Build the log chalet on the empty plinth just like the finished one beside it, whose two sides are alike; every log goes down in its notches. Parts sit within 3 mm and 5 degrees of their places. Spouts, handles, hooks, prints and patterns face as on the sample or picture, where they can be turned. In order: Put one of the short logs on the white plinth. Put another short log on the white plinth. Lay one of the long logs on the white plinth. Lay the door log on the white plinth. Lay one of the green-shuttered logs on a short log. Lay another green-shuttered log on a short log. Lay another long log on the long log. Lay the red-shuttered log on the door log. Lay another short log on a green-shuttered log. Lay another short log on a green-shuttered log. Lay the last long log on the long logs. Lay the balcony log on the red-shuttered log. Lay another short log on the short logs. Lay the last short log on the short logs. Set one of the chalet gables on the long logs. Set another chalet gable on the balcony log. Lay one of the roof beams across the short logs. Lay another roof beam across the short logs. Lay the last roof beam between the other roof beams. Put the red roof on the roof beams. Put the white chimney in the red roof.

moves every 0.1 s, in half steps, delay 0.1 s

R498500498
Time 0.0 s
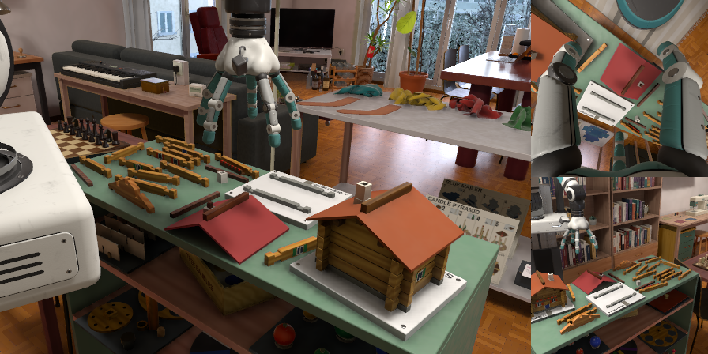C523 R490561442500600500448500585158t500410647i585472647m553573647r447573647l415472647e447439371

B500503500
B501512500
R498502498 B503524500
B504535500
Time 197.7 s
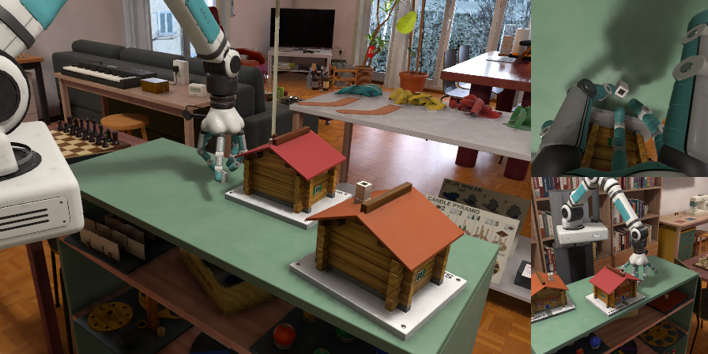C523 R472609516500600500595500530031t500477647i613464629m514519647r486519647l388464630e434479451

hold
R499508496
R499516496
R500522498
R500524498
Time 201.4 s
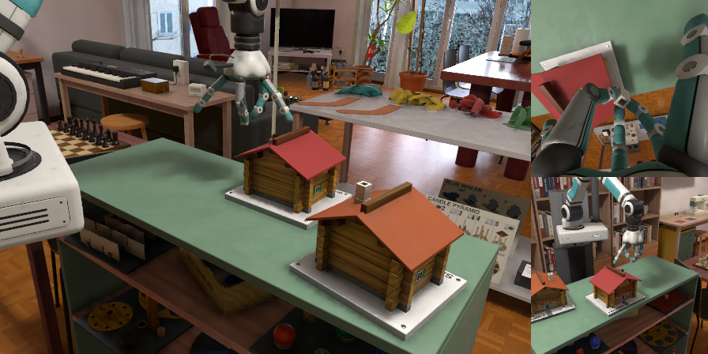C523 R488574509500600499526501597018t500484647i610464631m510515647r491513646l390464631e432468437

R527486487500462500500l499500499
R527488487500462500500
R527488485500462500500
R527490485500462500500
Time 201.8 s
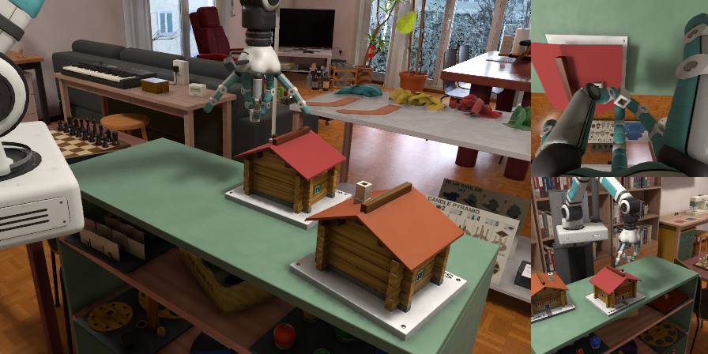C523 R494571507500600499497501600018t500484647i610464631m510514647r491513646l389464631e434468435

R527492485500462498500
R527496485500462498500
R527500485500464500500
R525508485500466500500
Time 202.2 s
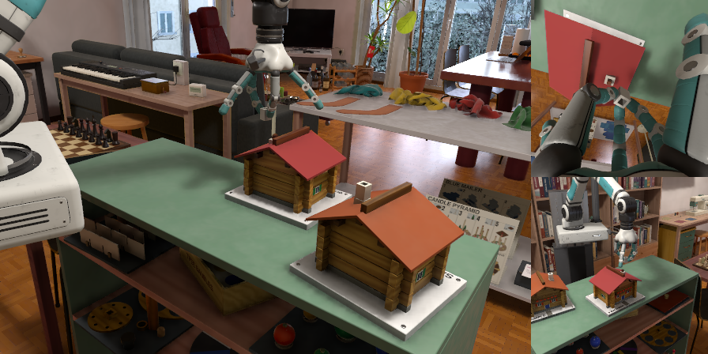C523 R500570504500600499469501595018t500484647i610464631m510514647r491513646l389464630e436468434

R521516488500468500500
R514518493500474500500
R507518493500480500500
R503518494500488498500
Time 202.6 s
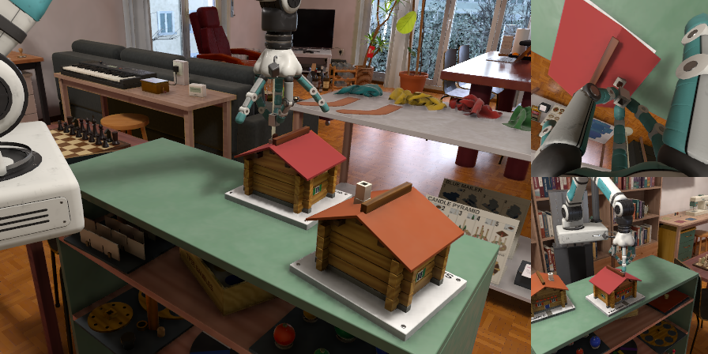C523 R504573502500600499447501585018t500484647i610464631m510514647r491513646l389464630e440470435

R501516496500494498500
R500510498500496500500
hold
hold
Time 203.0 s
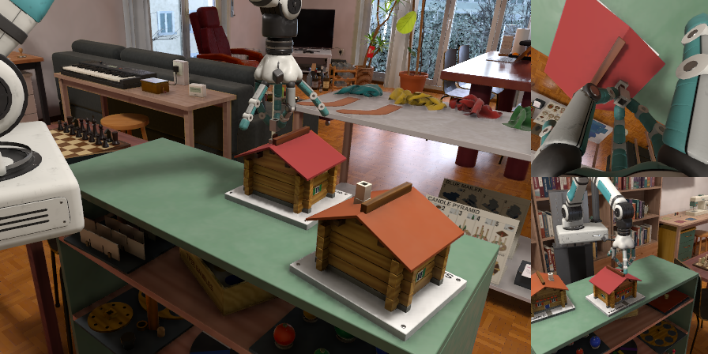C523 R505575502500600499444501583018t500484647i610464631m510514647r491513646l389464630e440471435

R499500496
hold
R498502498
R498504498502500502500
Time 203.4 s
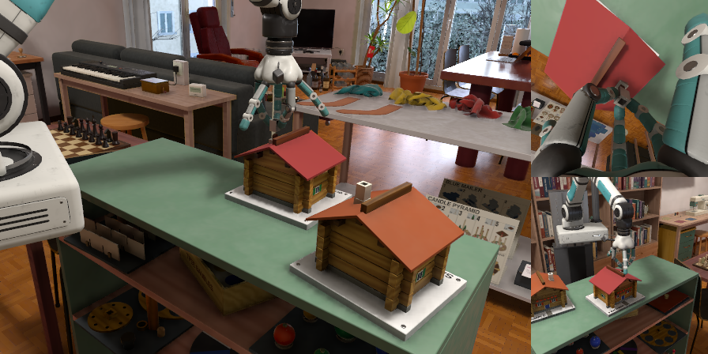C523 R505575502501600499444501583018t500484647i610464631m510514647r491513646l389464630e440471435

R501506496
R501506496502498502500
R498506498502498502500
R498508498
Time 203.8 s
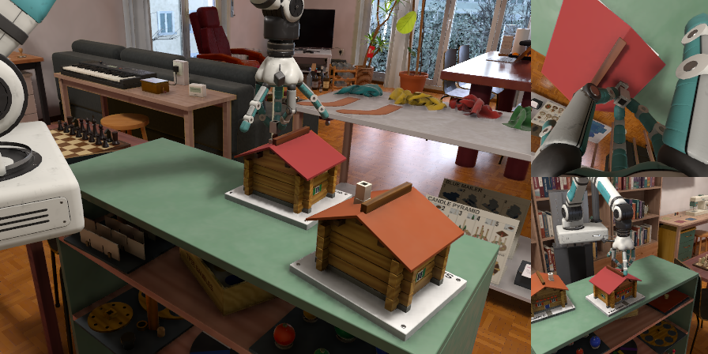C523 R505577502498600500444499583018t500484647i610464631m510514647r491513646l389464630e441472436

R500508498
R499510496
R499510496
R498510498
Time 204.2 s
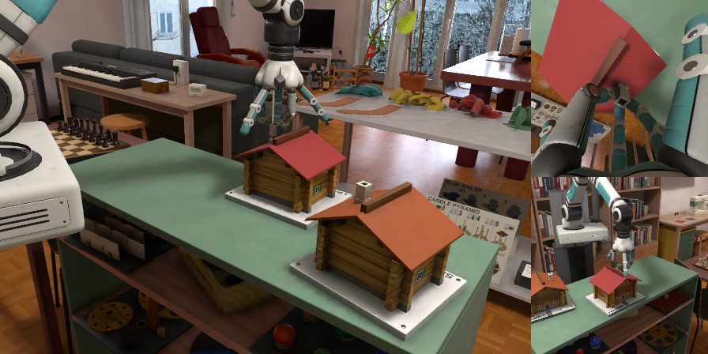C523 R505578502498600500444499583018t500484647i610464631m510514647r491513646l389464630e441472436

R500508498
R500508498t500501500m499499500
R498508498t500501500
R498506498t500499500m500501500
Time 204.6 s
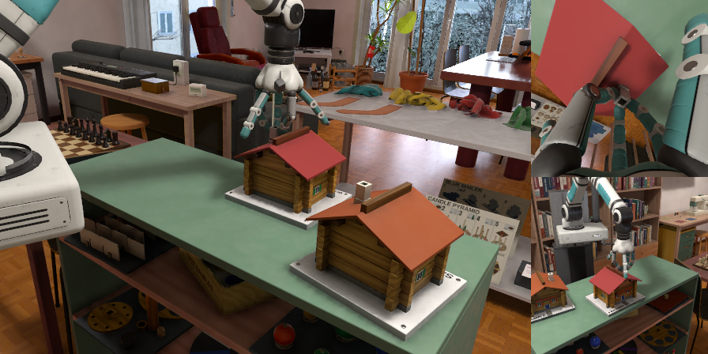C523 R505580502498600500444499583018t500484647i610464631m510515647r491513646l389464630e442473436

Rr499501500
Rt500499500m501501500
Rt500498500m502501500r499502500
Rt500497500m503503500r498503500
Rt500493500i501500499m504505500r496506500
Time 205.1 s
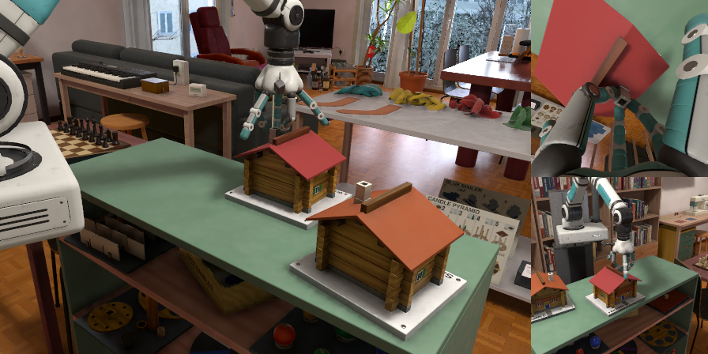C523 R505581502498600500444499583022t500481647i610464631m512516647r489515646l389464630e442473437

Ri501499499l499499499
Ri502499499m502503500
Rl498499499
R499498496i501500499r499501500
R499486496t500496499m502503499r497504500
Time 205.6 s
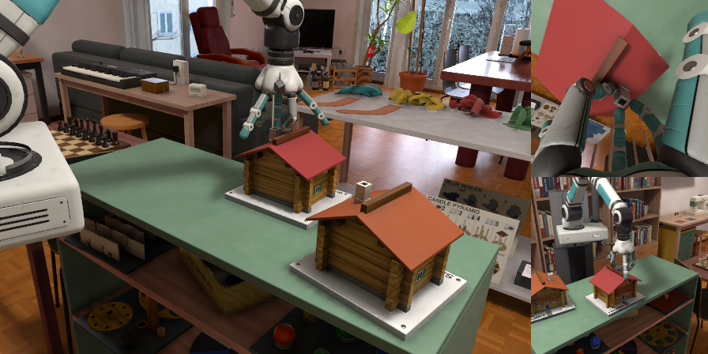C523 R505581502498600500444499583033t500475647i613463629m515520647r486520646l387463629e442473437

R497472493t500493499m504506499r495506500
R483458480t500490500m506508500r494508500
R465450460t500489500m507509500r493509500
R448452443t500491500m506508500r494508500
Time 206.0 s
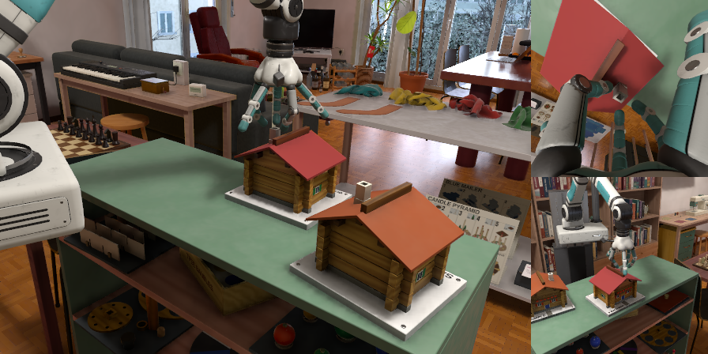C523 R503575500498600500444499583045t500469646i612464629m518525646r482524646l387463629e440470434

R438458433t500494500
R438466433
R443472438
R455480450
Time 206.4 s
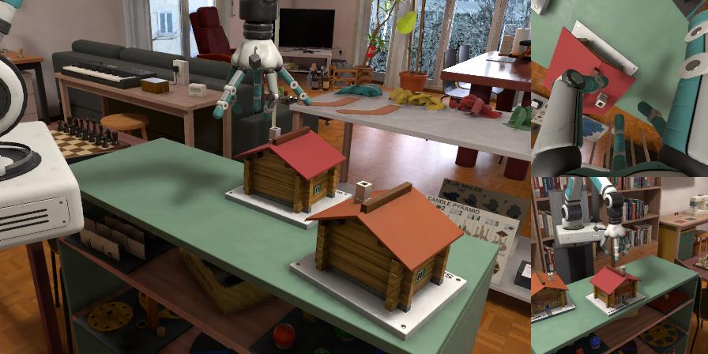C523 R491565488499600501444499583064t500460646i613464629m523532646r476532646l387463629e427459422

R467486461
R477494473
R485500483
R492502490
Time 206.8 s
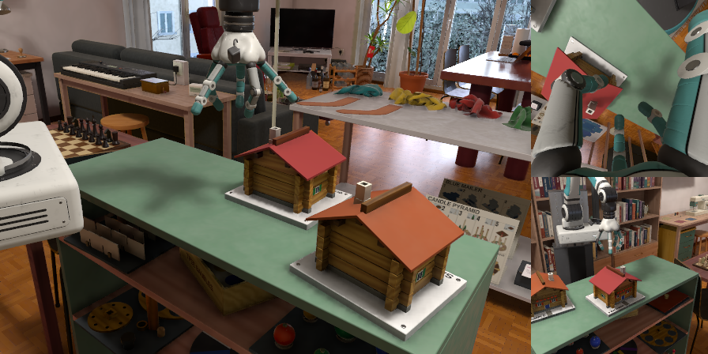C523 R483562479499600501444499583065t500460646i613464629m524533646r476532646l387463629e420455414

hold
hold
hold
hold
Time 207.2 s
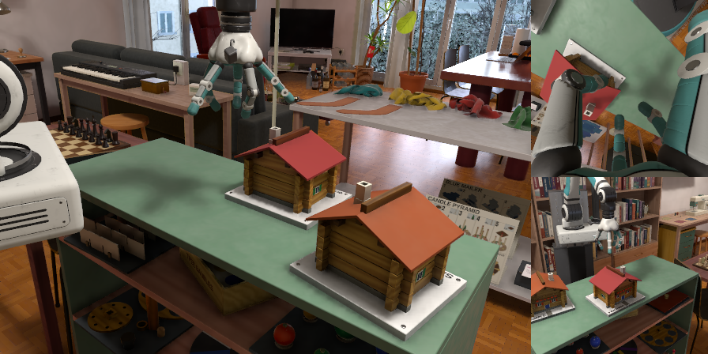C523 R482562479498600500444499583065t500460646i613464629m524533646r476532646l387463629e419454413

hold
hold
hold
hold
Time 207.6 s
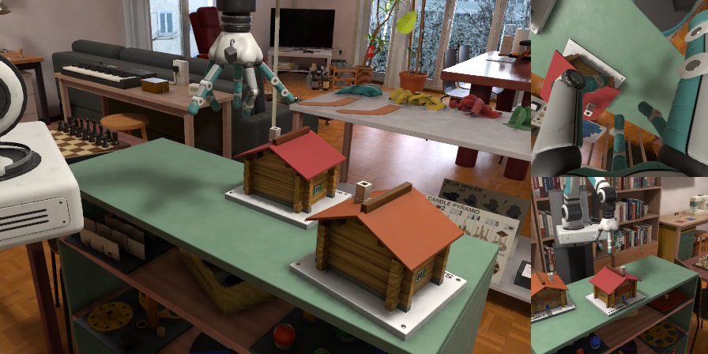C523 R482562479498600500444499583065t500460646i613464629m524533646r476532646l387463629e419454413

hold
hold
hold
hold
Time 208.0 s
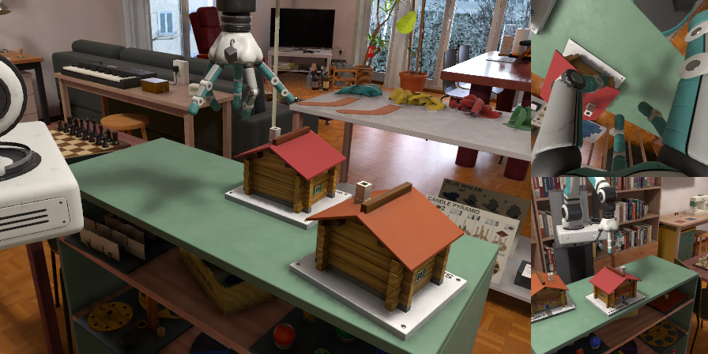C523 R482562479498600500444499583065t500460646i613464629m524533646r476532646l387463629e419454413

done
